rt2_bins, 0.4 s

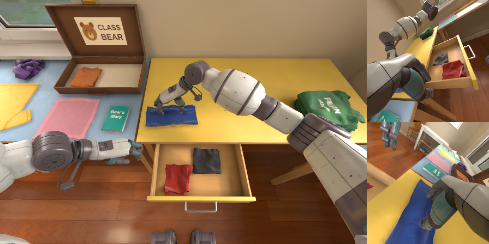R 651 63 784, 0 1 -100, -3 100 1, 70, tips 22 13 153, 30 103 155, 6 104 154. L 393 207 817, 7 -16 -98, -42 89 -17, 26, tips 21 -35 153, 30 -81 155, 6 -82 155. Base. Head 0 58. Camera 193 0 1409, 53 0 -85, 0 -100 0

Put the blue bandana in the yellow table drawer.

0 127 129 110 128 128 131 105 128 128 128 128 128 128 128 128 128 128 128 128 128 128 128 199 128 128 128 128 128 128 128 128 128 128 128 128 128 128
